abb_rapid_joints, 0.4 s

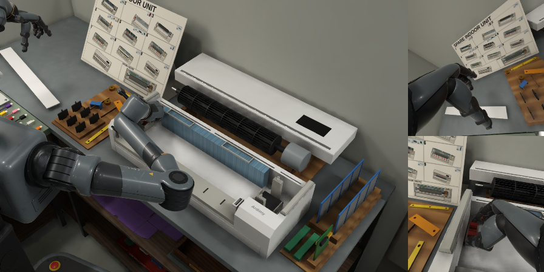R joints 28 75 -40 135 37 -66 106, 544 -177 90, 16 44 -88, 89 -46 -7, 17, tips 16 23 123, 25 68 125, 6 45 64, -13 42 57. L joints 64 90 -30 126 85 -87 54, 525 245 325, 1 0 -100, -100 1 -1, 85, tips 17 13 122, 29 -106 124, 6 -73 118, -16 -83 121. Torso joints 556. Base. Camera -474 -869 1165, 66 30 -69, 41 -91 0
T_ROB_R: MoveAbsJ [28.0,75.2,-39.9,134.9,36.7,-66.3,106.5], vmax, fine, tool0;
T_ROB_R: g_MoveTo 17.1;
T_ROB_R: Set_thumb [16.2,23.1,123.4];
T_ROB_R: Set_index [25.5,68.4,124.5];
T_ROB_R: Set_middle [5.6,45.1,63.8];
T_ROB_R: Set_ring [-13.5,42.2,56.5];
T_ROB_L: MoveAbsJ [64.2,89.9,-30.3,126.2,85.0,-86.7,54.0], vmax, fine, tool0;
T_ROB_L: g_MoveTo 85.4;
T_ROB_L: Set_thumb [16.9,12.7,121.9];
T_ROB_L: Set_index [29.0,-105.6,123.6];
T_ROB_L: Set_middle [5.6,-72.8,117.9];
T_ROB_L: Set_ring [-15.8,-82.9,121.0];
Set_torso [556.1];
Set_base [0.0,0.0,0.0];

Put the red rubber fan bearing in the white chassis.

T_ROB_R: MoveAbsJ [28.0,75.1,-40.0,134.9,36.7,-66.4,106.5], vmax, fine, tool0;
T_ROB_R: g_MoveTo 1.8;
T_ROB_R: Set_thumb [18.5,38.0,120.2];
T_ROB_R: Set_index [24.6,54.9,120.7];
T_ROB_R: Set_ring [-13.4,42.2,56.5];
T_ROB_L: g_MoveTo 70.9;
T_ROB_L: Set_thumb [16.8,12.6,122.0];
T_ROB_L: Set_index [29.1,-105.0,123.5];
T_ROB_L: Set_middle [5.6,-43.9,78.9];
T_ROB_L: Set_ring [-12.6,-39.7,67.8];
